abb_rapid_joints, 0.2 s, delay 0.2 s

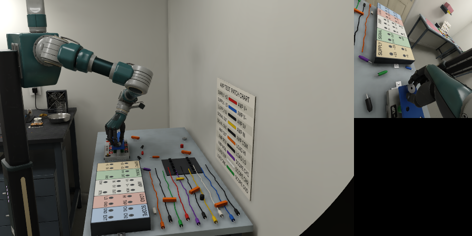R joints 67 41 -105 106 90 -93 -133, 322 -153 92, 1 0 -100, -93 -37 0, 21, tips 14 27 125, 24 63 126, 6 63 126, -10 40 66, -21 39 59. Torso joints 890. Base. Camera -447 -1554 627, 61 75 -26, 78 -63 -1
MoveAbsJ [66.6,40.6,-104.5,105.7,90.5,-92.6,-133.3], vmax, fine, tool0;
g_MoveTo 20.8;
Set_thumb [14.3,27.4,124.7];
Set_index [23.9,63.1,125.8];
Set_middle [6.1,63.2,125.9];
Set_ring [-10.0,40.5,66.0];
Set_little [-21.1,38.7,59.2];
Set_torso [890.0];
Set_base [0.0,0.0,0.0];

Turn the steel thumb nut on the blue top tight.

MoveAbsJ [61.0,53.1,-96.5,105.3,102.1,-73.8,-106.6], vmax, fine, tool0;
g_MoveTo 2.5;
Set_thumb [15.9,44.8,119.8];
Set_index [22.4,54.0,122.2];
Set_middle [6.1,55.0,121.3];
Set_ring [-10.0,40.4,61.3];
Set_little [-20.1,39.3,55.3];
Set_torso [889.1];
